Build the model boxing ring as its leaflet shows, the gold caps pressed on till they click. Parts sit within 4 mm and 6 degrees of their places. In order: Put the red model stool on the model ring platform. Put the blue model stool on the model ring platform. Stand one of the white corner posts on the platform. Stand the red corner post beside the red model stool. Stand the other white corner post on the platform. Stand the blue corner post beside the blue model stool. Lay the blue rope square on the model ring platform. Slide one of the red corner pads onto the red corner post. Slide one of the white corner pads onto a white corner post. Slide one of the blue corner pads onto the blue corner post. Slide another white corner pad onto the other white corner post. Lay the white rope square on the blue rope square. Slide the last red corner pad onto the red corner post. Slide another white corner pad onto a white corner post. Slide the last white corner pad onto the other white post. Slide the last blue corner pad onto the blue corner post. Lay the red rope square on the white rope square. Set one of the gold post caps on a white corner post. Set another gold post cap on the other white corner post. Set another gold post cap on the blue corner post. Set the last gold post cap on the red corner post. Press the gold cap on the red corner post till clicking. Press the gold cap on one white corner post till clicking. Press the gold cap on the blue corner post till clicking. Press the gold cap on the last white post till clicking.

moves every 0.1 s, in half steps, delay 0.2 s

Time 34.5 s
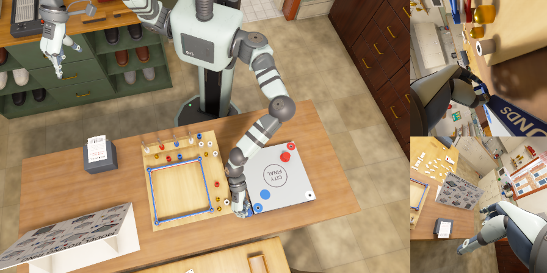C566 R401653375500600500462500407061t513489603i513589604m505536563r492534555e432645445 L535777291562571466548500588015t513479604i513441605m505463556r492466550e562703368

L524468520515498528500t500495499
L524480518516498532500
L522488518518500533500
L520492519518500533500
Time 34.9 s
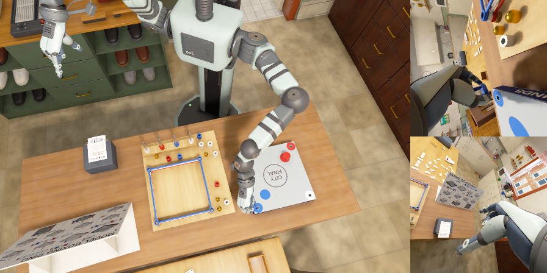C566 R401652376500600500462500407061t513489603i513589604m505536563r492534555e432645445 L539767294550582473548500588016t512481604i513441605m505463555r492465549e572698372

L519492517518500533500
L519494515518500531500
L519494515516500532500
L519494515517500534500
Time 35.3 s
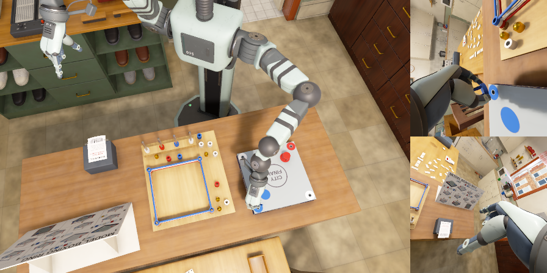C566 R401653376500600500462500407061t513489603i513589604m505536563r492534555e432645445 L543766298526596486548500588016t512480604i513441605m505463556r492465549e584699379

L519496515518500533500
L519496515518500533500
L519496515518500533500
L519496515518500531500
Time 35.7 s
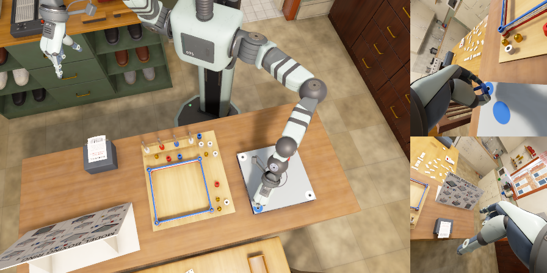C566 R401653376500600500462500407061t513489603i513589604m505536563r492534555e432645445 L546765301506600497548500588016t512480604i513441605m505463556r492465549e588701382

L519498515518500531500
L519498515518500533500
L519498515517500534500
L519498517517500534500
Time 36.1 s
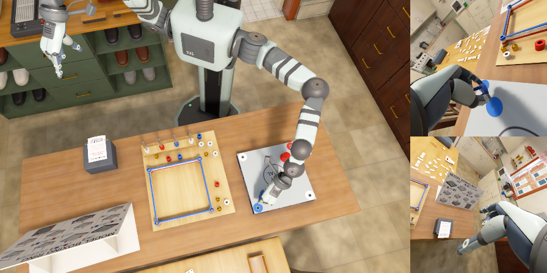C566 R401653376500600500462500407061t513489603i513589604m505536563r492534555e432645445 L550765304482598510548500588016t512480604i513441605m505463556r492465549e591703384

L520500519518500533500
L522504518518500533500
L522508518518500531500
L520510521515500528500
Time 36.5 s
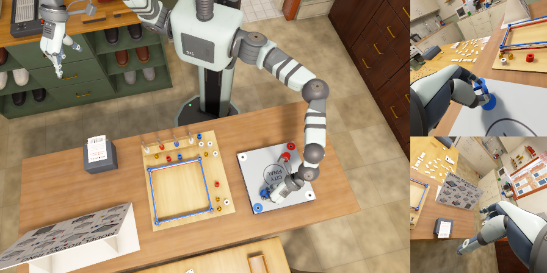C566 R401653376500600500462500407061t513489603i513589604m505536563r492534555e432645445 L554765307457587524548500588016t512480604i513441605m505463556r492465549e592707385

L518508521513500524500
L516506517510500519500t502495499r500500501
L510504512506500511500
L503502507503500506500
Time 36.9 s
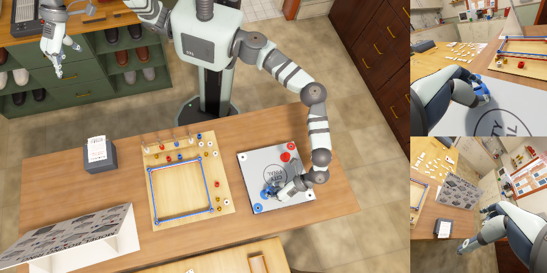C566 R401653375500600500462500407061t513489603i513589604m505536563r492534555e432645445 L557767311442575532548500588016t512480604i513441605m505463556r492465549e592710384

hold
L499498504
hold
Lt500496499
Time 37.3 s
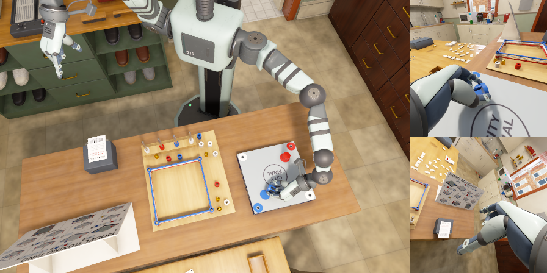C566 R401653376500600500462500407061t513489603i513589604m505536563r492534555e432645445 L559767312438571534548500588016t513480604i513441605m505463556r492465550e592712384

L498504502497500496500
L498510502497500494500
L497514505497500493500
L497514505497500493500
L499512504
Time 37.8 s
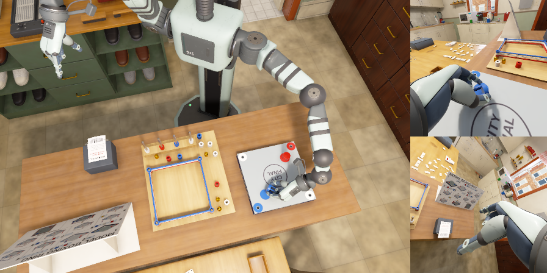C566 R401653376500600500462500407061t513489603i513589604m505536563r492534555e432645445 L559769312440572533548500588016t513480604i513441605m505463556r492465550e592712384

L501508504
hold
L498502502t499494499i500506499
Lt498493499i500507499m500500499r500500499
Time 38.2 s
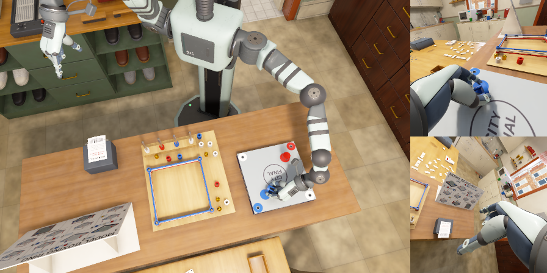C566 R400653376500600500462500407061t513489603i513589604m505536563r492534555e432645445 L559771312442575532548500587016t514480604i513441605m505463556r492465550e592712385

Lt498492499i500508499r500499498
Lt499494499i501506499
L499504504t500498500i501502500r500500501
Lt500501500i500499500m500500501
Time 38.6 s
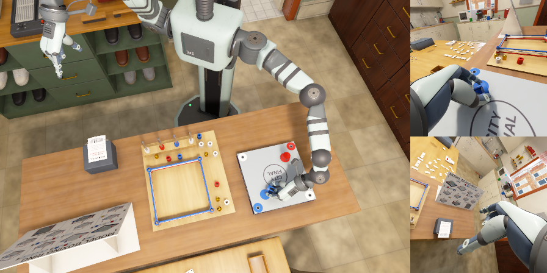C566 R401653376500600500462500407061t513489603i513589604m505536563r492534555e432645445 L559771312442575532548500588016t513480604i513441605m505463555r492464548e592712385

hold
Lt500501500i500499500
Lt500501500i500499500
Lt500503500i500497500
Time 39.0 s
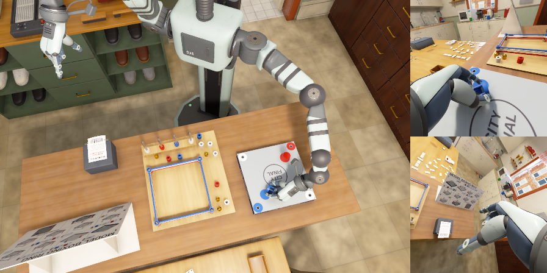C566 R401653375500600500462500407061t513489603i513589604m505536563r492534555e432645445 L559772312442575532548500588018t514482604i513440605m505463556r492465550e592712385

L498494502t500508500i500493500m500500502r500501502
L498492502t499508500m500500504r500501503
L498484502i499495500m500500505r500501504
L499474504498500498500m500500504
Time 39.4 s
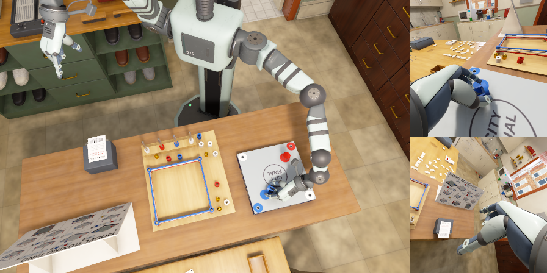C566 R401653376500600500462500407061t513489603i513589604m505536563r492534555e432645445 L559772312442575532548500588027t513488604i513434605m505463558r492466552e592712385

L497456505497500494500m500500503r500500502
L495442507494500491500i500499500
L491446508491500483500r500500501e510476510
L490460510487500476500
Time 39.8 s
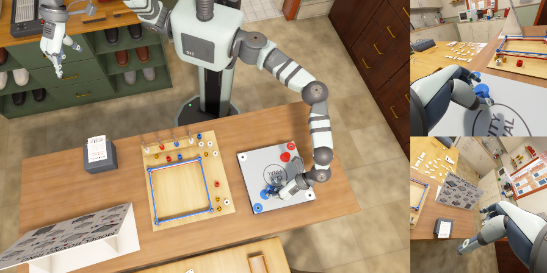C566 R401653376500600500462500407061t513489603i513589604m505536563r492534555e432645445 L558764312444577531548500588031t513491604i512432605m505463562r492466555e594708387

L490474510484500470500
L489482508482500469500
L489492508482500467500
L489496508482500467500
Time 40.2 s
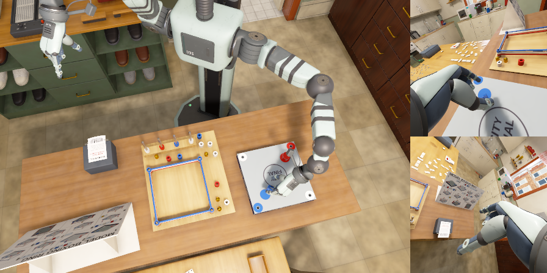C566 R400653376500600500462500407061t513489603i513589604m505536563r492534555e432645445 L557759313458588523548500588031t513491604i513431605m505463562r492466555e597705390

L489500508482500467500
L489502508483500466500
L489504508483502466500
L489504508482502469500
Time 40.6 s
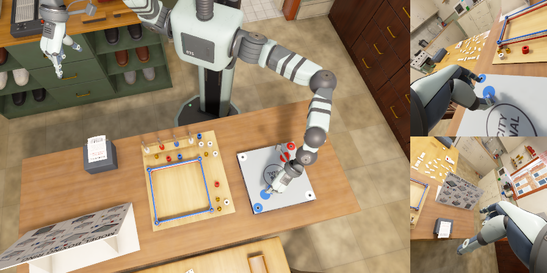C566 R401653376500600500462500407061t513489603i513589604m505536563r492534555e432645445 L556759314484598509548500588031t513491604i513431605m505463562r492466555e600704394

L490506510482500469500
L489504508482500467500
L489504508482500467500
L489504508482500467500
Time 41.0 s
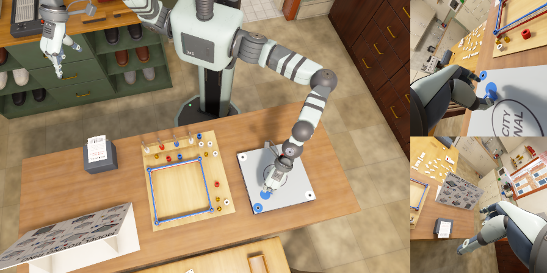C566 R401653376500600500462500407061t513489603i513589604m505536563r492534555e432645445 L555760315504600498548500588031t513491604i513431605m505463562r492466555e600704394

L489506508482500469500
L489506508482500469500
L492508510482500467500
L491508508482500467500
